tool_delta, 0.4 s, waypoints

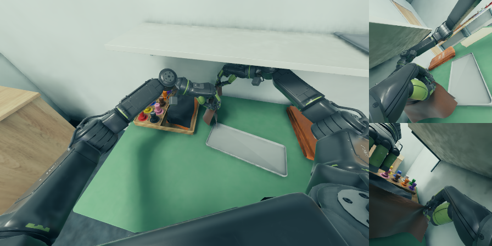R 176 356 566, -43 86 26, -74 -50 45, 0, tips 22 37 123, 24 51 126, 5 39 121, -10 43 56, -22 41 51. L 124 363 389, 50 86 -1, -86 50 2, 0, tips 21 -47 120, 23 -61 124, 6 -42 123, -10 -43 56, -22 -42 51. Base. Head -12 50. Camera 500, 0 77 64, 100 0 0

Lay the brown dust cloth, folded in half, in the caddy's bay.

R500499499500499500500t499532484i493479490m498492493r500500500l501499501 L502499500500500500500t499478488i499513496m498513490r500500500l501501500 B515510502
